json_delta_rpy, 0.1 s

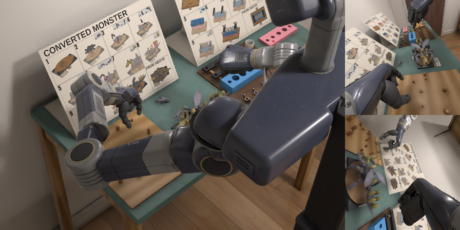R 451 -206 151, 53 -17 -83, 67 68 29, 0, tips 21 44 80, 17 47 124, 6 44 75, -10 40 66, -22 39 60. L 519 100 100, -24 -10 -97, -37 93 0, 28, tips 15 -17 124, 15 -76 126, 6 -44 74, -10 -41 64, -21 -39 59. Base. Camera -402 787 1345, 50 -46 -73, -66 -75 1

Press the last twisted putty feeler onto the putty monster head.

{"right": {"position": {"x": -4.5, "y": -11.7, "z": 1.8}, "rotation": {"roll": 0.8, "pitch": 3.4, "yaw": 0.4}}, "left": {"position": {"x": 0.3, "y": -0.2, "z": 1.9}, "grip": 0.32, "little": {"little_x": -0.5, "little_y": -0.1, "little_z": 1.0}}}
